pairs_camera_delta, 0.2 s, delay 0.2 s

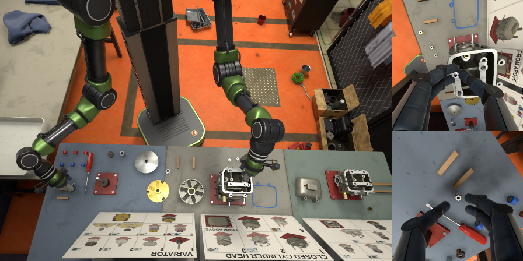R -563 236 997, -4 41 91, -74 -63 25, 25, tips 0 -22 145, 12 20 147, -12 20 147. L 186 153 848, -4 41 91, -26 88 -40, 3, tips 0 10 147, 12 -9 147, -12 -11 147. Base. Camera 1080, 4 -41 -91

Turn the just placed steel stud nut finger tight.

R: position x=+0 y=+0 z=+0 rotation rx=-0.1 ry=+0.0 rz=+0.0 grip=+1 thumb thumb_x=+0 thumb_y=+0 thumb_z=+1 index index_x=+0 index_y=+0 index_z=+0 middle middle_x=+0 middle_y=+0 middle_z=+0 | L: position x=+0 y=-2 z=+1 rotation rx=-1.4 ry=+15.6 rz=+34.4 grip=-3 thumb thumb_x=+0 thumb_y=-12 thumb_z=-6 index index_x=+0 index_y=+7 index_z=-3 middle middle_x=+0 middle_y=+8 middle_z=-3 | base forward=+0 left=+0 turn_left=+0.0
